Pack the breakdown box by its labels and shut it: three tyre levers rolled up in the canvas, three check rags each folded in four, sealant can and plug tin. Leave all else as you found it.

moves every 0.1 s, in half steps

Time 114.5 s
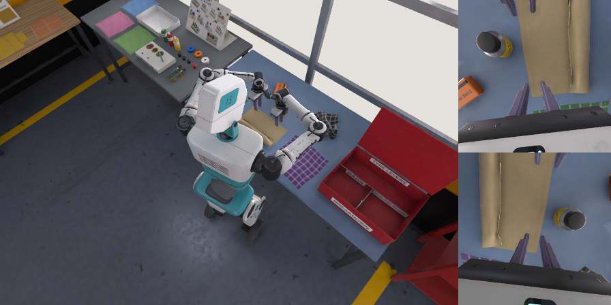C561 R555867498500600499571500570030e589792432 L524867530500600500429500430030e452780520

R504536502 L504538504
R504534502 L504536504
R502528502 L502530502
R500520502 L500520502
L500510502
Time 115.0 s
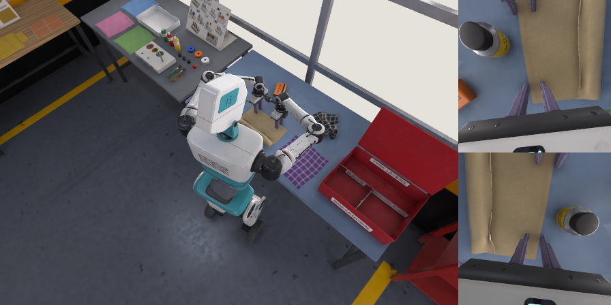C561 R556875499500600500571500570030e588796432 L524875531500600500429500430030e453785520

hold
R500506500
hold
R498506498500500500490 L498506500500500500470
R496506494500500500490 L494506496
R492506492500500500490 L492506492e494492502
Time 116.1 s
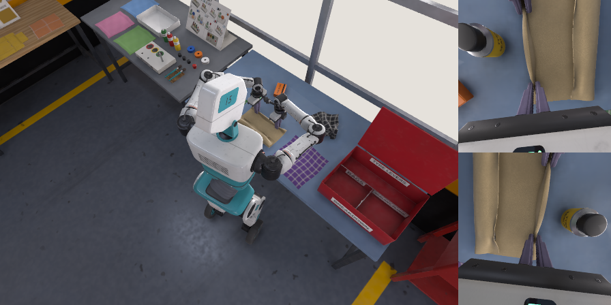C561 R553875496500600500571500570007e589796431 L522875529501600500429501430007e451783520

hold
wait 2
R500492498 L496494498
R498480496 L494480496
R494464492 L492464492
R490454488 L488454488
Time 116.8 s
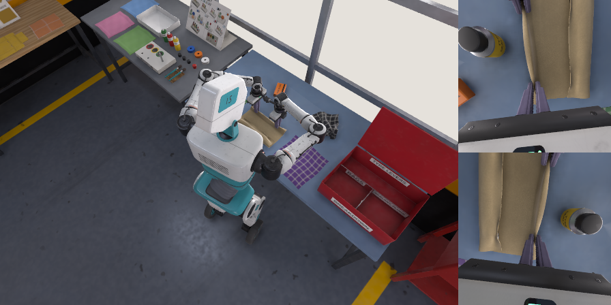C561 R553871495500600500571500570007e590794431 L521871528501600500429501430007e449781521

R486452486 L486452486
R483456483 L483456483
R479460479 L477462479e478468501
R475466475 L475466475
R471470473 L471470471
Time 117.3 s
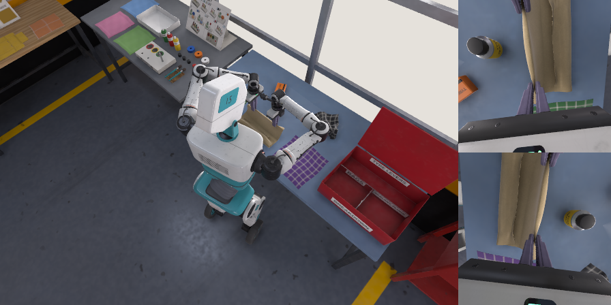C561 R547859490500600500571500570007e591789429 L516859523501600501429501430007e443773521

R469474469500500498500 L469474469502500500500
R469480467502500498500 L469480467502500498500
R467484467504500496500 L467486467502500498500
R467492467504500496500 L467492467504500496500
R467498467504500496500 L467498465504500496500
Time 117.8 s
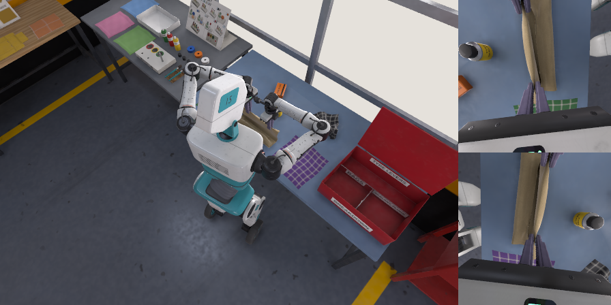C561 R539854482503600503571496570007e592786429 L507854514503600504429505430007e432769522

R467506465504500496500 L467504465504500496500e472488497
R467512467504500496500 L467512467504500496500
R467518467502500496500 L467518469
R467522469502500496500 L467522469502500498500
R471528471502500498500 L471528471504500496500
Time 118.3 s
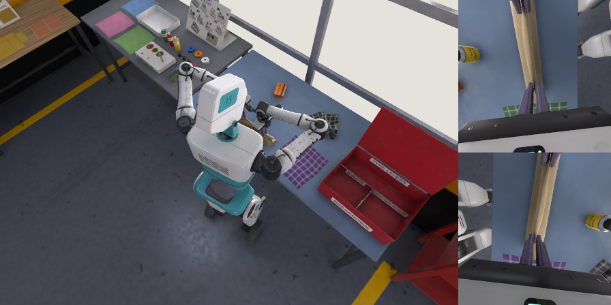C561 R530857473507600506571491570007e590787431 L499857506507600507429510430007e424768521

R473532473504500498500 L475532473504500496500
R475534477 L477536475502500498500
R477538479502500498500 L477538479502500498500
R481538483 L481538483
R485536484 L486536486
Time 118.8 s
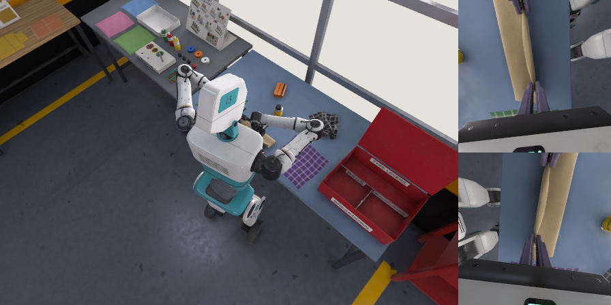C561 R523867466510599509571487570007e587793435 L492867499510599510430514430007e422773522

R490530488 L490530490e506510502
R494522492 L494522492
R498512496 L496512496
hold
L500500500
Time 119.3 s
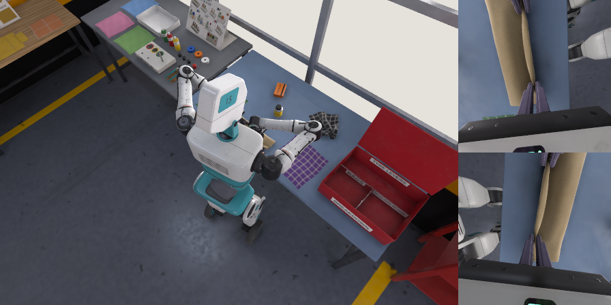C561 R521872465509599509571487570007e586796435 L490873497510599510430514430007e422775523

hold
R500500500500500500523 L500500500500500500523
L500500500500500502500
R498500498 L498500498498500502500
R498500498498500502500 L498500498498500502500
R498500498 L498500498498500502500
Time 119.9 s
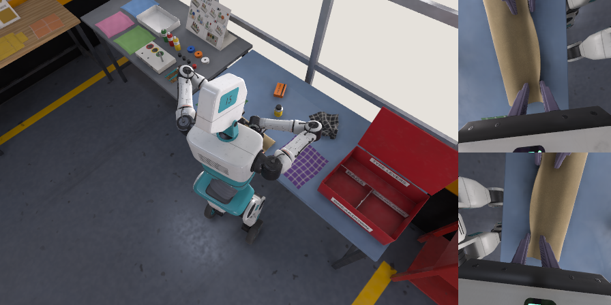C561 R521872464509599508571488570030e586796435 L490873497508599509430512430030e423775523

R498500498498500502500 L498500498498500502500
R496500498498500502500 L498500498498500502500
R498500500498500502500
hold
hold
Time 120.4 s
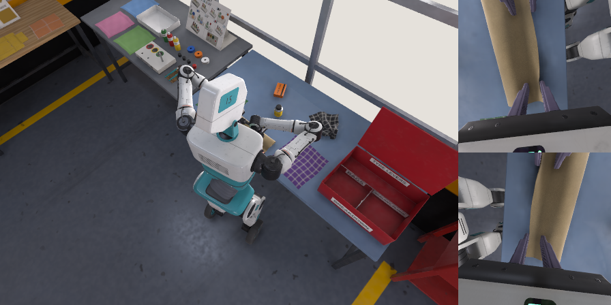C561 R521872464507600507571490570030e586796435 L489873496507599508429511430030e423775523

hold
R492500490496500504500 L488498488494500504500
R483496483492500508500 L479494479490500510500
R479484479490500508500 L479476481490500510500
R483470483490500508500 L486460488492500508500
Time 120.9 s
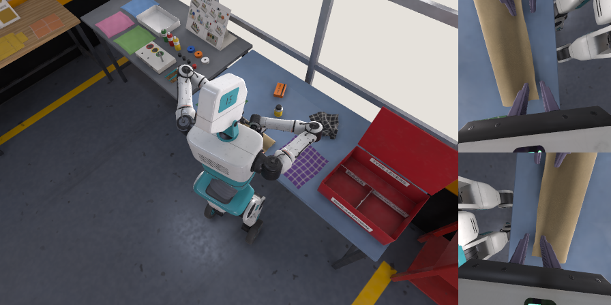C561 R517870460502600501571498570030e586796434 L486869493501600502429502430030e422774523

R494462494494500506500 L492454506492500502500
R506460506 L499456526492500494500
R521466517 L497468540490500490500
R529474523 L496478548488500490500
R533482527 L496482552488500488500
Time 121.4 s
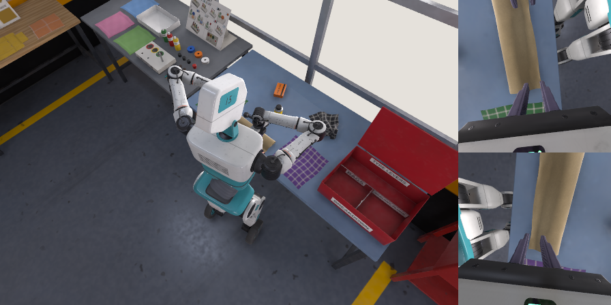C561 R520861463500600500571501570030e589792432 L485860500507600493429500430030e409772520

R535486527 L494484550488500488500
R531488525 L494484546490500488500
R529488523 L495486542492500490500
R523490519 L497488534492500492500
R516494513 L497492524494500494500e488500494
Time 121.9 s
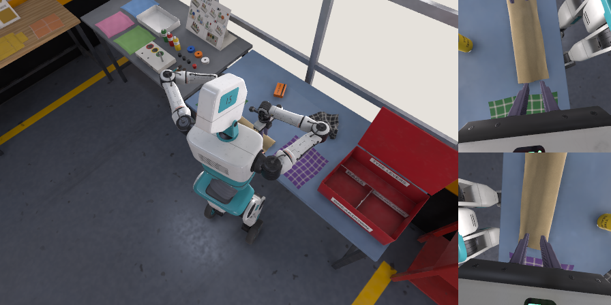C561 R529858470500600499571501570030e592789429 L483855513517597482429500430030e399776517

R510498508 L498496514498500496500
hold
L500500500
hold
R498500502500500500540 L498500500500500500530
R490504510500500500540e490494512 L496502504496500498500
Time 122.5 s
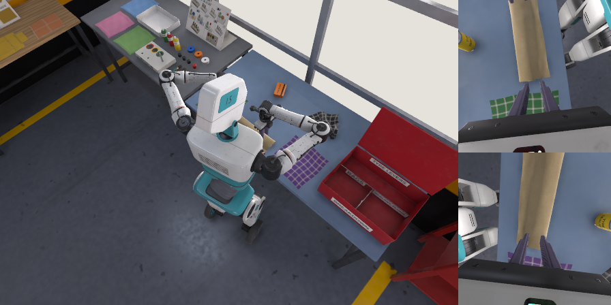C561 R530857471500600499571501570030e592789429 L483855514518597482429500430030e397775517

R483508523500500500540 L494506510494500494500
R473512537500500500532 L491508516492500490500
R467514545 L487508520488500488500
R466514549 L485510521486500486500
R466516549 L487510520488500486500
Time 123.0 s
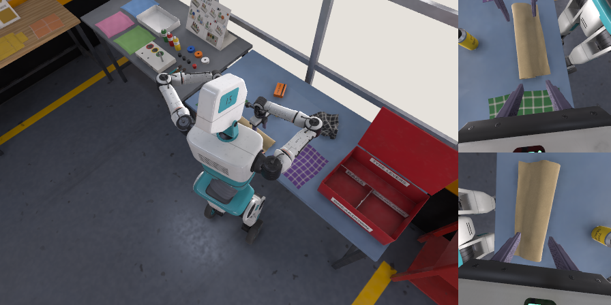C561 R523861481500600499571501570074e584790438 L480857518527592472429500430060e392780514

R468522547502500500500 L487510520488500488500
R471528541 L485508523488500488500
R479540529 L485508523488500486500
R489550516 L487508520488498486500
R496546504502500500500 L488508514490498490500
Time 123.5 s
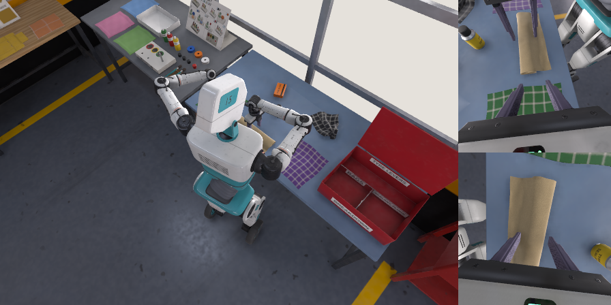C561 R516870490500600499571501570074e575795444 L476860524538584461429500430060e388784513

R500532500 L492506510494500494500
R500516498 L496502506
hold
hold
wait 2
R500500502500500500493
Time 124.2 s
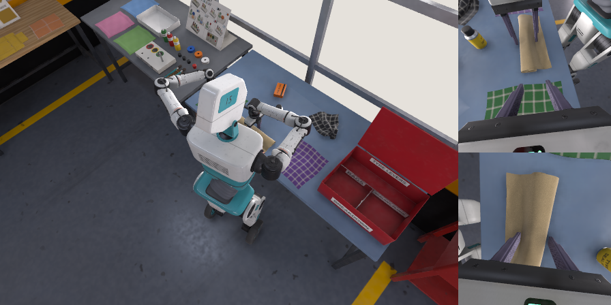C561 R516875490500600500571500570074e575798444 L475860526540582459429500430060e388785513

hold
R500500500
hold
R500500500500500500493
hold
